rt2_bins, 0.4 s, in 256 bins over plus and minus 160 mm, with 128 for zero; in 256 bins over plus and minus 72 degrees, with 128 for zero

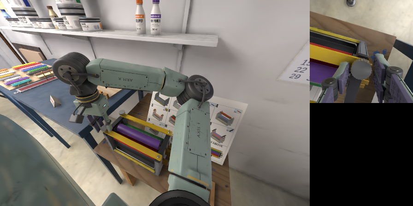R 344 366 1006, 0 0 -100, -37 93 0, 36. Base. Head 32 39. Camera 228 45 1355, 65 41 -64, 53 -85 0

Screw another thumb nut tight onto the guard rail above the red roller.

0 127 128 127 129 128 216 179 128 128 128 128 128
